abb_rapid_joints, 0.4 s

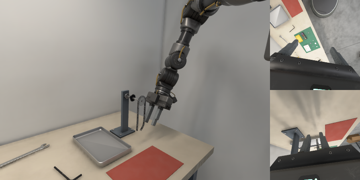R joints 49 99 -119 109 3 7 51, 232 -545 78, 40 31 -86, -62 79 0, 30. L joints 139 -15 -122 90 -42 48 -158, 450 -83 446, 0 0 -100, 0 100 0, 110. Torso joints 853. Camera 365 65 362, -10 -97 -23, -100 9 3
T_ROB_R: MoveAbsJ [49.1,98.7,-119.1,108.9,2.9,6.9,50.6], vmax, fine, tool0;
T_ROB_R: g_MoveTo 29.6;
T_ROB_L: MoveAbsJ [139.4,-14.9,-121.8,89.5,-41.9,47.6,-158.3], vmax, fine, tool0;
T_ROB_L: g_MoveTo 110.0;
Set_torso [853.4];

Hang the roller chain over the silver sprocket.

T_ROB_R: MoveAbsJ [48.6,102.3,-117.9,109.7,1.5,9.4,49.4], vmax, fine, tool0;
T_ROB_R: g_MoveTo 59.6;
T_ROB_L: MoveAbsJ [139.4,-14.8,-121.7,89.7,-41.9,47.5,-158.2], vmax, fine, tool0;
